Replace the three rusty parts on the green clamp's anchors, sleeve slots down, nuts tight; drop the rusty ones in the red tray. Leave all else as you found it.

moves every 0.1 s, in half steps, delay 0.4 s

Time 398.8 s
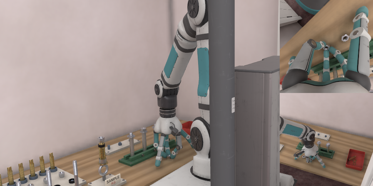C511 R521621566500600500430500571015t500485646i601467639m509512646r490513647l395466636e547490495

R501420502i499500501l507502504
R500408500i498501501m495494496l506502503
R500406500500498500500t500511494i499500501m495493495r506491494
R499420506500492500500t500512493i501500499m494492494r507490493
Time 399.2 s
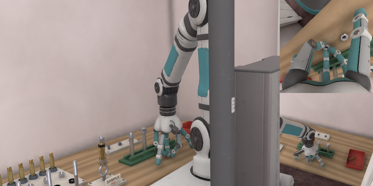C511 R521618566500600500429500571015t500485646i597468642m509513646r490513647l403468641e548490493

R497438512500480500500i501500499r507489493
R490464520500446500500i502499499m494492495
R486486525500410500500t500509495i499500500m496495497r505492495
R486498528499394498500m496494497
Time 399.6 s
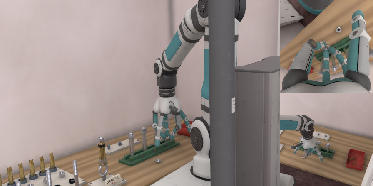C511 R521600566500600500429500571015t500485647i594469643m509513646r490513647l410471645e552490480

R488500528499392498500t500511494i502499498m495493496r506491494
R487500527500392500500t500512493m494492495r507490493
R487500527500392500500t500513493
R486498528500392500500
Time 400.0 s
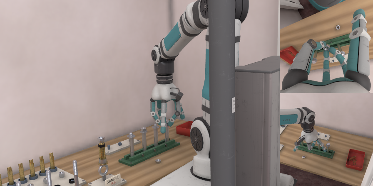C511 R519591569500600501408500538015t500485646i597468642m509513646r490513647l411471645e552490480

R487500527500392500500r507489494
R487500527501392502500
R487498527501392502500
R487498527500394500500
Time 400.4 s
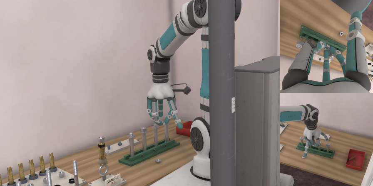C511 R517591574500600500405500469015t500485646i594469644m509513646r490513646l411471645e550490487

R487500527500402500500
R491502522500434500500
R493502515501468502500
R498502507501488502500
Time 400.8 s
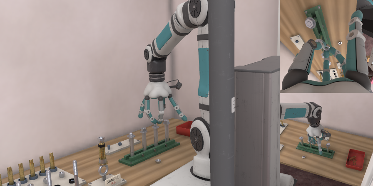C511 R513591581500600500466500406015t500485646i594469644m509513646r490513647l411471645e548490493

R500502503t500510494m495493496r506490494
R500502500t500508495m497494497r505491495
hold
hold
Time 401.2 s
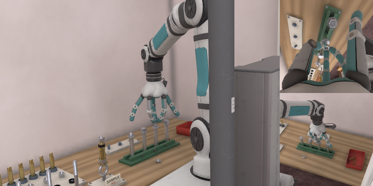C511 R511591586500600500517500401015t500485646i594469644m509513646r490513647l411471645e546490498

Rm496495497r505492495
hold
R503504500
R502508499
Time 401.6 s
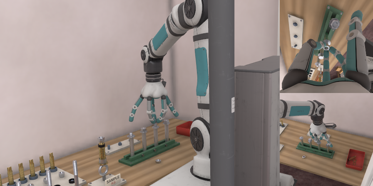C511 R510592586500600500518500402016t500485646i594469644m509513646r490513647l411471645e545490499

R502510499
R500508500500506500500
R503504500500544500500
R503502500500584500500t500510495m495494496r506491494
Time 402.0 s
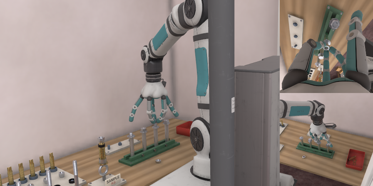C511 R511592586500600500518500402016t500485646i594469644m509513646r490513647l411471645e545490499

R503502500500604500500t500511494m495493495r507489493
R502502499500608500500t500512493m494492495
R502502499500608500500
R503502500500608500500
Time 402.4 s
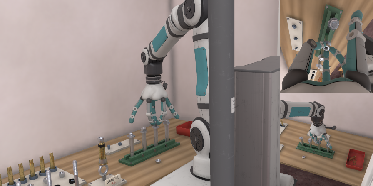C511 R510594586500600500505500400015t500485646i594469644m509513646r490513647l411471645e545490499

R503502500500608500500
R503502500500608500500
R502500499498606501500
R502500499498606501500
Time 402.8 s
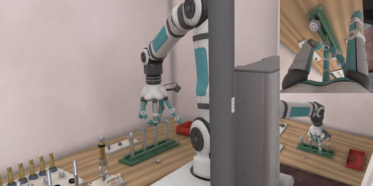C511 R510594586500600500433500426015t500485646i594469644m509513646r490513646l411471645e545490499

R503502500500608500500
R501502502500608500500
R501500502500608500500
R503500500498608501500
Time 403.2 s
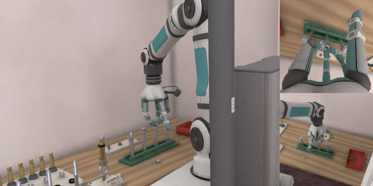C511 R510594586500600500400500497015t500485646i594469644m509513646r490513646l411471645e545490499

R503502500498606501500
R503502500500606500500
R502500499500608500500t500512494m492493495r506488493
R500500500500608500500
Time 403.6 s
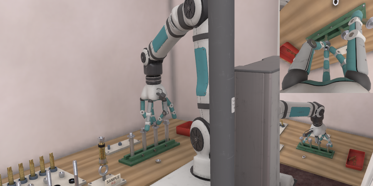C511 R511594586500600501429500570015t500485646i594469644m510512646r491513646l411471645e545490499

R501502502500608500500
R503502500500606500500
R503500500500606500500
R503500500500608500500
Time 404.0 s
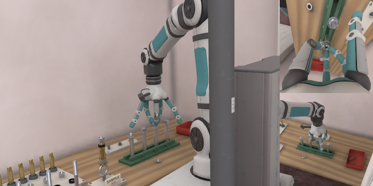C511 R511594586500600500501500600015t500485646i594469644m510512646r491513646l411471645e545490499

R502502499501608502500
R502502499501606502500
R502500499500606500500
R503502500500608500500
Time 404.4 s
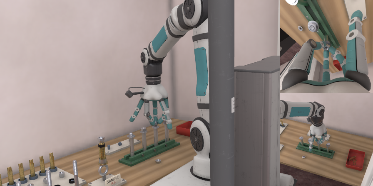C511 R510594586500600500572500569015t500485646i594469644m509512646r490513646l411471645e545491500

R502502499500608500500
R502500499500608500500m495494496
R502502499500606500500i505499497
R502502499500578500500t500506497i503499499m498497498r503495497
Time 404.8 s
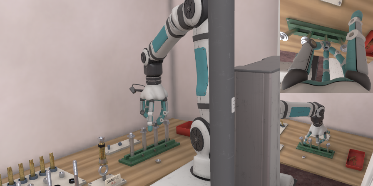C511 R510594586500600500600500496015t500485646i594469644m509512646r490513646l411471645e545490500

R502500499500534500500t500499500i499500500m499500500r500499500
R501500502500478500500i498500501m500501500r500501500
R501502502500428500500t500499500i496501502m500501500r500501500
R500502500500402500500i498501502m501501500r500501500
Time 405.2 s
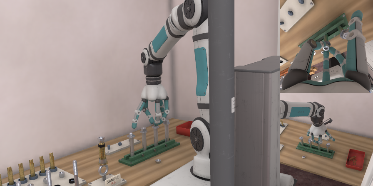C511 R511594586500600500567500425015t500485646i595469643m508512646r490513646l411471645e545490500

R502500499500394500500t500498500i500500501m502501500r499501500l497499499
R502498499500392500500t500496500i502500499m503503500r498503500l496499498
R502498499500392500500t500496499i504499497r498502499l496499498
R500498500500394500500t500498500i508498495r499502500l492498496
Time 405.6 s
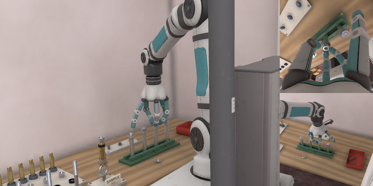C511 R511594586500600500573500432018t500483647i594469643m509514646r489514647l411471645e545491500

R502498499500394500500i513496491l488496493
R502500499500392500500i511496492l487496491
R503500500500392500500i512496490l488496491
R501498502500394500500l491497492
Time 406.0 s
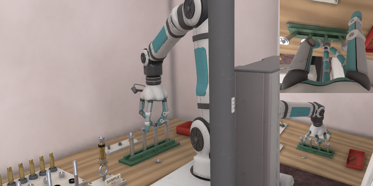C511 R511595586500600500600500495023t500480647i594469644m511516646r488516647l408470644e545491500

R500498500500394500500i508498493l494498495
R502500499500394500500l496499497
R502500499500394500500l498499498
R502498499500392500500
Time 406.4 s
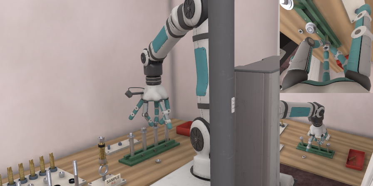C511 R511595586500600500565500576026t500479647i605466636m512517646r487517647l394466635e545490500

R500498500500392500500
R500500500500394500500
R503500500500394500500
R503500500500394500500
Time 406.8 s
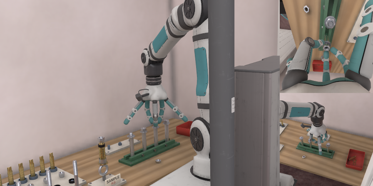C511 R511595586500600500492500600026t500479647i612464630m512517646r487517647l388464630e545490500

R502498499502394499500
R500498500502392499500
R500498500500392500500
R502500499500394500500
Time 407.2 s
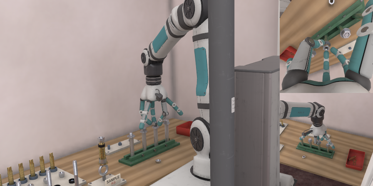C511 R511595586500600500423500563026t500479647i612464630m512517646r487517647l388464629e545491500

R502500499500394500500
R502498499500392500500
R502498499500392500500
R502500499500394500500
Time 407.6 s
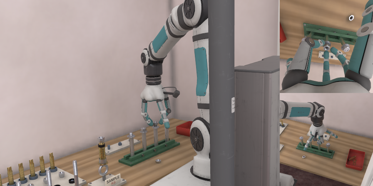C511 R510595586500600500401500488026t500479647i612464630m512517646r487517647l388463629e545491500

R502500499502394499500t500503500m499498500r502498500
R501500502502394499500t500506500m498496500r503496500
R500498500500406500500r503496500
R502498499500446500500t500506500m497496500r503496500
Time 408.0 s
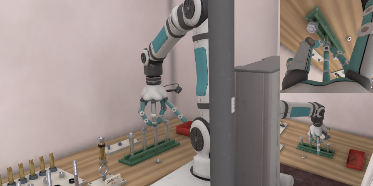C511 R511595586500600500439500420026t500479647i612464630m512517646r487517647l388463629e545491500

Rt500502499m500499499r501499499
Rt500506496i498500501m497495497r504496497l502501502
Rt500511493i494502505m495492495r506493495l504501504
R503500500498514501500t500514492m494490494r508491494l506502505
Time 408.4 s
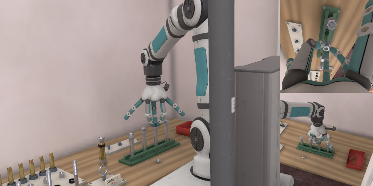C511 R510595586500600500511500401019t500483647i612464630m511515647r489514647l388463629e545491500

R503498500498552501500t500513493i494502505l506502505
R502498499500590500500i494502505m494491494l506502505
R502498499500606500500i494502505l506502505
R502498499500608500500i494502504r506491494l506502504
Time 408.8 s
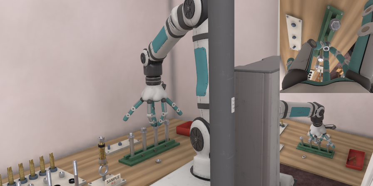C511 R511595586500600500518500402016t500485646i610464631m510514646r490513646l389464631e545491500

R503498500500608500500i494502504l506502504
R502498499500606500500i493502504l506502504
R502498499500606500500i493502504l507502504
R502498499500606500500i493502504l507502504
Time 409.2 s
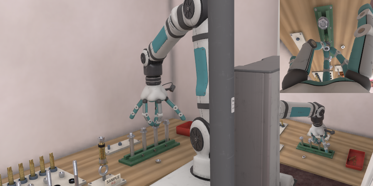C511 R510595586500600500463500407015t500485646i603467637m510513646r491513646l396466636e545491500

R502498499500608500500i494502503
R502498499500608500500l504502502
R502498499500608500500
R502498499500606500500i498500501r505491495l503501501
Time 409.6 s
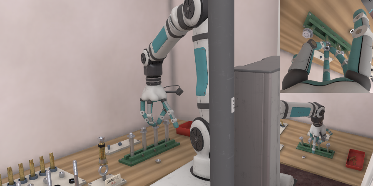C511 R510595586500600500408500462015t500485646i596469642m510514646r491513646l403469641e545491500

R502498499500606500500
R502498499500608500500
R500498500501608502500
R501498502501608502500
